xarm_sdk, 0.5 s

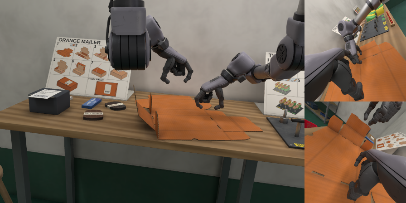R 404 -104 45, 0 3 -100, 11 99 3, 30, tips 15 15 112, 24 77 112, 5 44 74, -11 40 66, -27 38 60. L 355 42 160, 3 -6 -100, -39 92 -7, 36, tips 15 -11 114, 24 -81 116, 5 -44 75, -11 -40 66, -27 -38 60. Base. Camera -601 171 371, 96 -4 -29, -3 -100 6
right.set_servo_cartesian([404.0, -103.8, 45.5, 178.5, -0.2, 173.9])
right.set_gripper_position(268)
right.move_thumb(15.1, 15.2, 111.6)
right.move_index(23.6, 77.2, 112.1)
right.move_middle(5.0, 43.7, 74.1)
right.move_ring(-11.3, 39.9, 66.2)
right.move_little(-27.1, 37.9, 59.6)
left.set_servo_cartesian([354.6, 42.1, 160.3, -175.9, 0.3, -156.7])
left.set_gripper_position(323)
left.move_thumb(15.0, -11.0, 113.8)
left.move_index(23.9, -81.4, 115.5)
left.move_middle(5.0, -43.5, 74.6)
left.move_ring(-11.3, -40.1, 66.4)
left.move_little(-27.1, -37.8, 59.6)
base.move(0.0, 0.0, 0.0)

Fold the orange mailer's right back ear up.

right.set_servo_cartesian([484.2, -171.6, 35.6, 176.0, 0.1, 165.2])
right.set_gripper_position(208)
right.move_thumb(15.4, 15.6, 108.4)
right.move_index(23.6, 76.6, 109.2)
right.move_middle(5.0, 44.4, 74.3)
right.move_ring(-11.3, 40.4, 66.6)
right.move_little(-27.0, 38.2, 59.4)
left.set_servo_cartesian([349.8, 54.4, 52.8, -179.1, 0.2, -168.1])
left.set_gripper_position(417)
left.move_thumb(15.0, -4.1, 123.4)
left.move_index(23.9, -89.4, 125.5)
left.move_middle(5.0, -43.5, 73.8)
left.move_ring(-11.2, -40.4, 65.8)
left.move_little(-26.9, -37.7, 59.0)
base.move(-0.1, 0.1, 0.0)
